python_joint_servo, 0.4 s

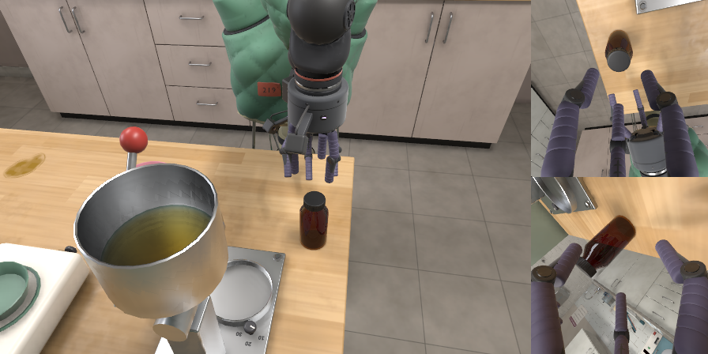R joints -32 26 58 78 -126 36 44, 560 113 970, 73 13 -67, -66 -11 -74, 86. L joints -8 46 4 72 -23 63 -144, 643 129 1070, -1 0 -100, 29 -96 0, 53. Torso joints 314. Camera 1127 170 1488, -72 -18 -67, -20 98 -6
right.servo_j([-0.558, 0.462, 1.019, 1.365, -2.192, 0.635, 0.774])
right.gripper.move(0.086)
left.servo_j([-0.134, 0.800, 0.076, 1.257, -0.394, 1.094, -2.510])
left.gripper.move(0.053)
torso.move(0.314)

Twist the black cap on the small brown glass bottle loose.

right.servo_j([-0.535, 0.527, 1.004, 1.303, -2.205, 0.622, 0.763])
left.servo_j([-0.119, 0.817, 0.095, 1.265, -0.405, 1.050, -2.504])
